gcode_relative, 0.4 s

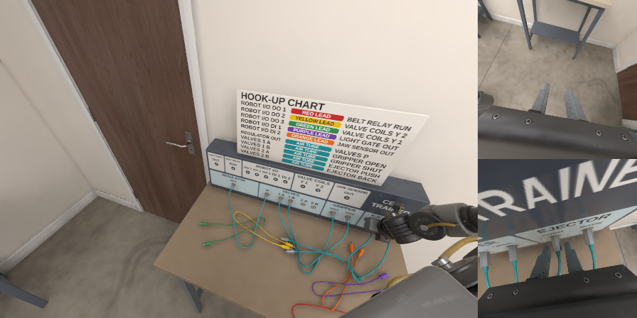R 318 -672 918, 38 -35 -86, -67 -74 0, 27. L 119 643 1042, 47 50 -73, 73 -68 0, 30. Base. Head -21 40. Camera 129 -31 1626, 71 -28 -64, -36 -93 0

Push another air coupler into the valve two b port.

T1 G91 G1 X-3.1 Y8.3 Z21.8 A0.0 B0.0 C1.0 S29.7
